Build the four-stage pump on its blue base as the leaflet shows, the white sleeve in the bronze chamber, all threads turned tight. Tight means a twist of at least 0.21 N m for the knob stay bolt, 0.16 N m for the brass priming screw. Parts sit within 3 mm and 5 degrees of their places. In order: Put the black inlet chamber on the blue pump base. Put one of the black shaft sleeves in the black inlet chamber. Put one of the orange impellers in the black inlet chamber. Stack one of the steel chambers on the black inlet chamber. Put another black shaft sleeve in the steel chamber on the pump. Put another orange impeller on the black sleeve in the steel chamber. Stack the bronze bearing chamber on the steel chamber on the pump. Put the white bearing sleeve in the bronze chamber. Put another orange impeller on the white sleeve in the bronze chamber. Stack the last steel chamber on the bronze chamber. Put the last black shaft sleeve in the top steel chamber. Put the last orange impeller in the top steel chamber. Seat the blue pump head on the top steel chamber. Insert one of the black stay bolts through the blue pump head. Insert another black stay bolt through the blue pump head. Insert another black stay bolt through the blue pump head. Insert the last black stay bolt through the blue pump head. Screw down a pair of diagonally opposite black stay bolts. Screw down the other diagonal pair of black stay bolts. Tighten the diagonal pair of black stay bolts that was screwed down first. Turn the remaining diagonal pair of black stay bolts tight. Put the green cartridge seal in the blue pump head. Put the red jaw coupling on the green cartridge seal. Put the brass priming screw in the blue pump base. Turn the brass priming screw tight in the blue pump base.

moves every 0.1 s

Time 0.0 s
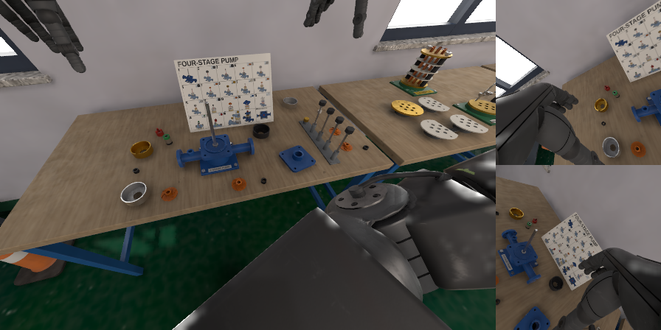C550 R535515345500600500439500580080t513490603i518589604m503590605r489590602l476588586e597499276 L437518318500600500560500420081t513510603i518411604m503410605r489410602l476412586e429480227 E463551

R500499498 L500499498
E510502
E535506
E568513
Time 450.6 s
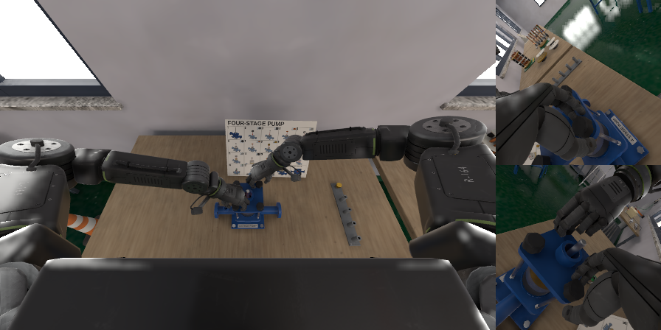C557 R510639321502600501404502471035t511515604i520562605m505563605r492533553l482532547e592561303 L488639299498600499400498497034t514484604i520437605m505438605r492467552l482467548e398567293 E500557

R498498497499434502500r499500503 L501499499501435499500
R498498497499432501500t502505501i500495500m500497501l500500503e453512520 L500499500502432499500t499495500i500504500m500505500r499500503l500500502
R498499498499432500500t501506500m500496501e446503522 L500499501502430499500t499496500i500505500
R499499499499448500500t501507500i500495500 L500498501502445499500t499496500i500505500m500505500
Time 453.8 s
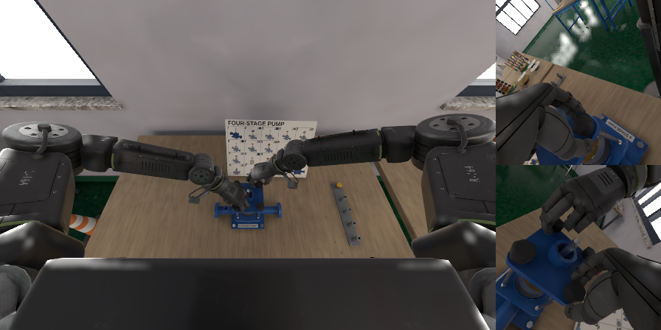C557 R510639321502600501400502495032t509517604i521562605m505562605r492534549l481534544e594559303 L488639300499600500404499527033t511483604i520438606m506438606r492466550l482467545e403562299 E500557

R499498500499443501500t504501500i499495500m500494500r500499507e479522508 L501499496500446499500t502495501i500506500m500506500r500501506e472535465
R498497497498445502500t503501500m500490500 L501498497500448499500t502493500i500506500
R498498497499462502500i500501500m500498500 L500498499501464498500t501495499i499503499m499503498
R499498498t501511498i499494498m500496498l500500499 Lt502481494i498509497m499510496r500500499l500499499
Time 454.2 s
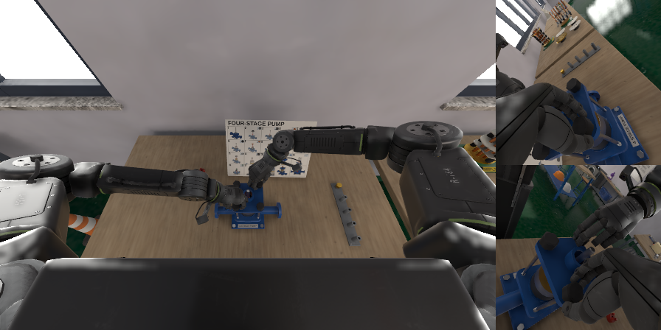C557 R509639321500600500417500444026t513518604i520558605m505556605r492534555l482533550e588565305 L488639299500600499403499477023t512478605i520443606m505442606r492466555l482467550e395573288 E500557

R501499499500496500500t502525492i499487496m500491495r500500498l500500498 L501499500501496499500t504470487i497515494m499517492r500500497l501500498
R501500499500503500500t503530489i498484495m500488494 L501499500501503500500t503472489i498515495m499516494
R500499499500509500500t503525492i499489497m500490496r500500497l501500498 L501499500500508500500t503471488i498515495m500515493l501500498
R500499498500513500500t503526491i498487497m499488496l501500498 L500499500500513500500t504467485i498516495m500516493r500500498l500500498
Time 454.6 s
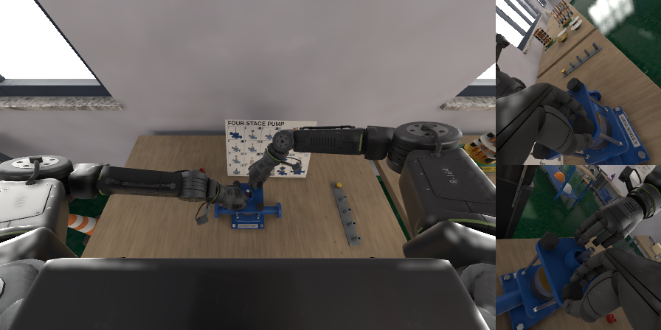C557 R509639321500600500415500447020t512522604i520555605m506555604r492533553l482533548e588566305 L488639299500600500402500480020t512477605i521445605m505444605r492467552l483467547e395573288 E500557

R500499498500515500500t503526490i498487496m499488495r500500498e508494497 L500499500500515500500t504466483i497517494m500517492r500500498
R500499498500516500500t504527489r500500498l500500498 L500499499500517500500t503467484m499516492r500500498l500500498
R500500499500517500500 L501499499500517500500t502469486i497516494m499515493r500500498
R500500498500517500500r500500498l500500498 L501499499500517500500t501471488i498516495r500500498l500499498
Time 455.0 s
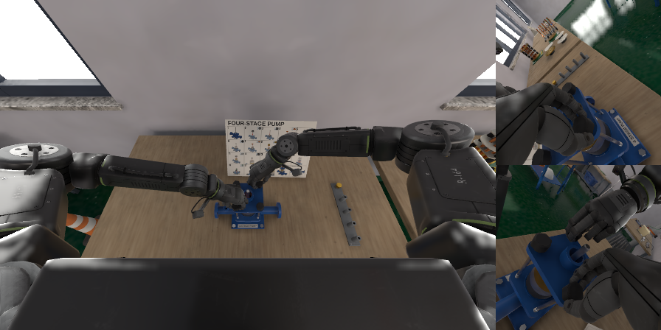C557 R509639321500600500407500464020t512522604i520555605m505555604r492533551l482533546e590564304 L488639299500600500400500498020t514477604i520444605m506444605r492467550l482467545e396569291 E500557

R500499498500517500500t505529488i498486495m499487494r500500498 L501499499501517500500t501472488i498515495m499514494r500499498
R500499498500517500500r500500498l500501498 L500499499500517500500t500472488i498514495m499513494l500499498
R500499498500517500500t505532486i498485495m500486494r500501498 L500499499500517500500t499473490i498513496m499512495r500499499
R500499498501517500500i498485494 L500499499500517500500t499474490r500499499l500499499e512487513
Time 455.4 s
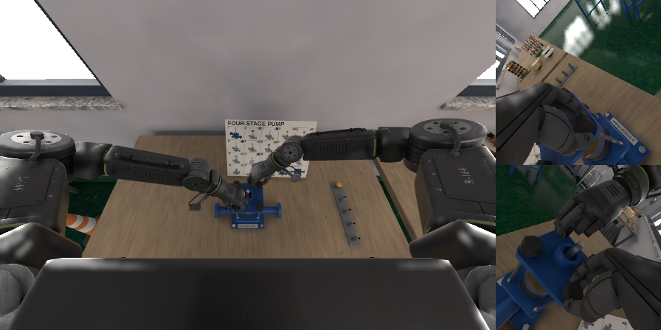C557 R509639321500600500401500483020t512522604i520555605m505555605r492534548l482534544e593562303 L488639299500600500402500518020t514477604i521444605m505444605r492466548l482466543e399564295 E500557

R500499498501516500500l500501499e502489501 L501499499500517500500
R500499498500516500500t505531487r499501499 L500499499500517500500t498475490
R500500498500516500500 L500499498500517500500
R500499498500517500500t506529488i497487495m498487494 L500499499500517500500r499499499
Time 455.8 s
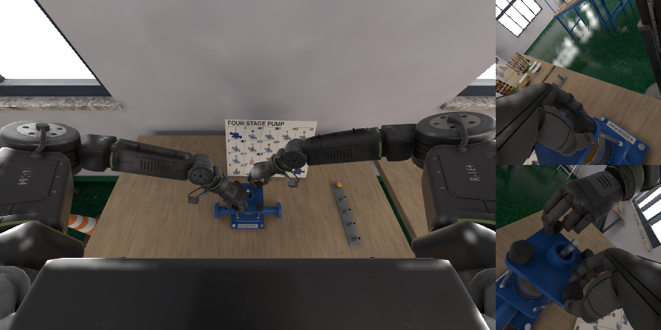C557 R509639321500600500400500502020t511522604i521554605m506555605r491535547l482535543e594558303 L488639299500600500407500536020t514477604i521444605m505444605r492465548l482465543e402561299 E500557

R500500498500517500500 L501499498500518500500t498474490
R500500498500517500500t507528489i497487496m499487494r500501500 L501499499500518500500
R500500498500517500500 L500499499500517500500
R500499498500515500500t506529488i498486495 L500499498500515500500t497474489i497514495
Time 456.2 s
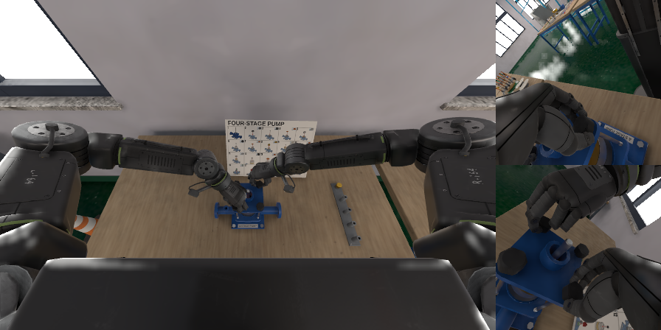C557 R509639321500600500402500521020t513522604i520555605m505555605r491535547l482535543e596560301 L488639299500600500416500554020t515477604i521444605m505444605r491464547l482465543e405563300 E500557

hold
hold
Lt496473489i498515495m500513495
Lt496472488i498516495
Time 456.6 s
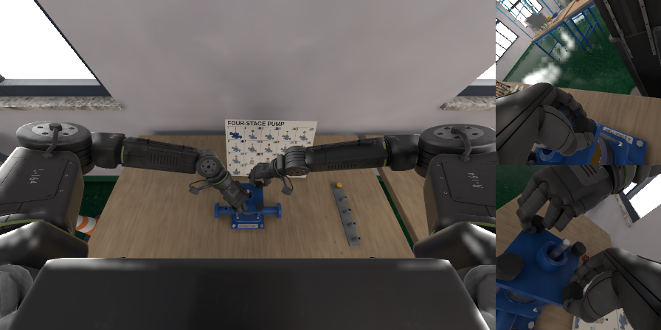C557 R509639321500600500404500527020t513522604i520555605m505555605r492536547l482535543e597562300 L488639299500600500419500558020t514476604i520444605m505444605r491464547l482465543e406563300 E500557

hold
hold
Lt495472488m500513494
hold
Lt494473489i499515495
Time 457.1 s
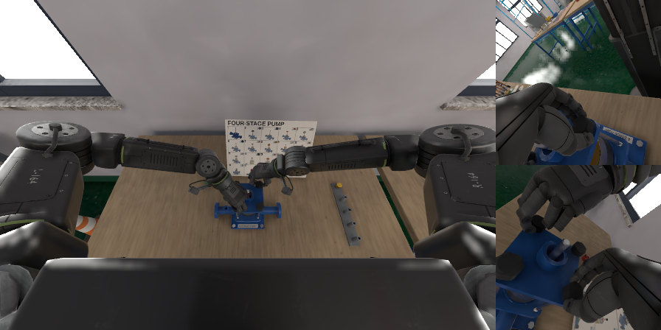C557 R509639321500600500404500527020t513522604i520555605m505555605r492536547l482535543e597562299 L488639299500600500419500558020t514476604i520444605m505444605r491464547l482465543e406563300 E500557

hold
hold
R500500498500506500500 L501498498501505500500t495474489i497513496m500513495
R500500498500511500500 L501498498501509500500
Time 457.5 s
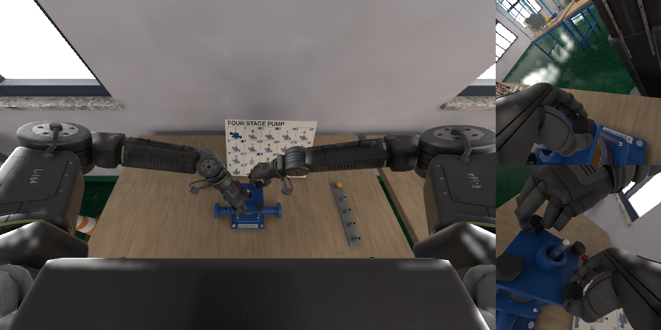C557 R509639321500600500405500530020t513522604i520555605m505555605r492536547l482535543e597563299 L488639299500600500420500560020t512477604i521444605m505444605r491464547l482465543e406563300 E500557

R500500497500515500500 L501498498500512500500t495475490m500512495
R500499497501516500500 L501499498500513500500
R500499498501517500500 L501499498500513500500
R500499498501517500500 L501499498500513500500e510499506
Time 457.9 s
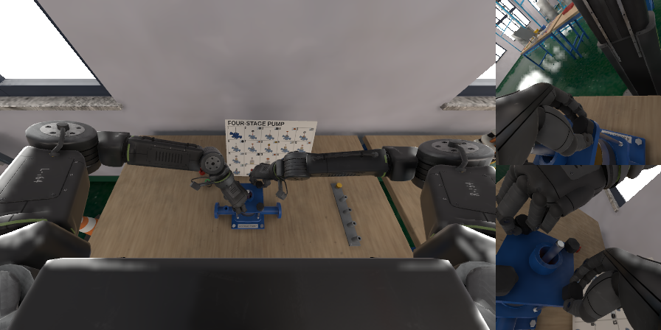C557 R509639321500600500412500547020t513522604i520555605m505555605r492536547l482535543e599568296 L488639299500600500429500570020t512477604i520444605m505444605r491464547l482465543e408564302 E500557

R500499498500517500500 L501499498500513500500
R500499498500517500500 L500499498500513500500
R500499498500517500500 L500499498500513500500
R500499497500517500500e497512497 L501499498500513500500
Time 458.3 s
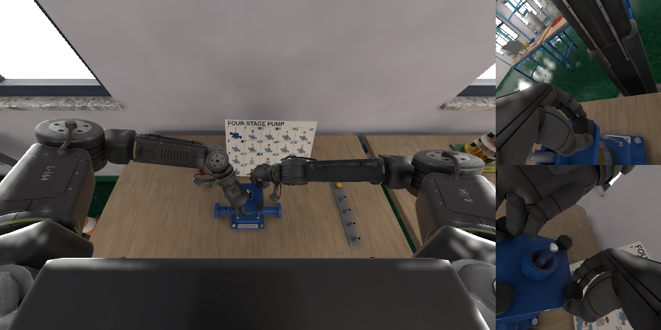C557 R509639321500600500423500563020t513522604i520555605m505555605r492536547l482535543e599574294 L488639299501600500440500580020t512477604i519444605m505444605r491464547l482465543e411564303 E500557

R499499497500517500500 L501499498500513500500t494474489
R499499498500517500500 L500499498500512500500
R499499498500517500500 L500499498500512501500
R499499498500516500500 L500499498500512501500
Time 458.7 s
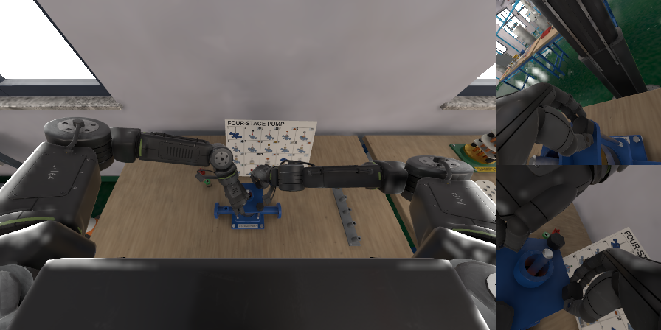C557 R509639321500600500436500577020t512522604i520555605m505555605r492536547l482535543e598578293 L488639299500600500450500587020t512477604i519444605m505444605r491464547l482465543e413565305 E500557

R499499498500511500500 L500499498500509500500
hold
L500499498501503500500
Rt508529488i498485495r500501499
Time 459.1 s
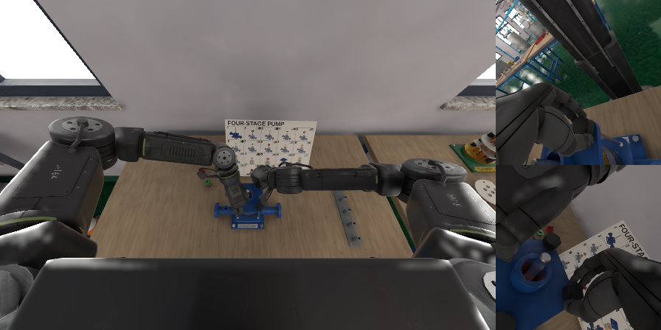C557 R509639321499600500442500582020t512522604i520555605m505555605r492536547l482535543e597580292 L488639299500600500455500590020t512477604i519444605m505444605r491464547l482465543e415565305 E500557

Lt493474488i499514495
L500499498500501500500
Rt504515496i498493498m499493498 L500499498500500500500t495486496i500507498m500506498
R499499497500498499500t499500500i499500500m500499500r500499500 L499499498500498500500t505501501i499500500m500499500
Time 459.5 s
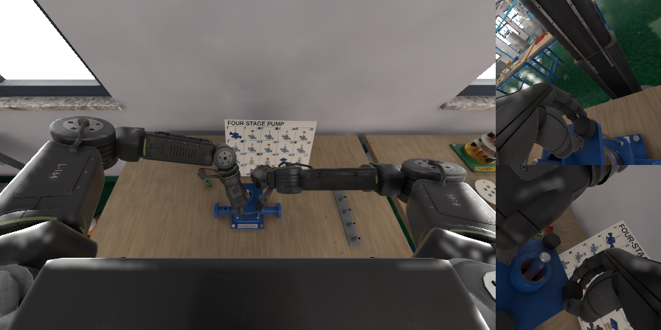C557 R509639321499600500442500582020t513522604i520555605m505555605r492536547l482535543e596580292 L488639299500600500455500590014t501472602i520444605m505446605r491464547l482465543e415565305 E500557

R499499497500496499500t499499500i500501500m500501500 L498499498500496500500t509505502i499498500
R499500498500494499500t500498500i500501500m500501500 L497499499500495500500t509506502i499497500m500496500
R499500498500484500500t500498500i500501500m500502500 L498499498500489500500t507503500i500498500m500497500
R500500498500466500500t500498500i500502500e506472509 L499499499500479500500t504502500i500497500m500497500e485496494
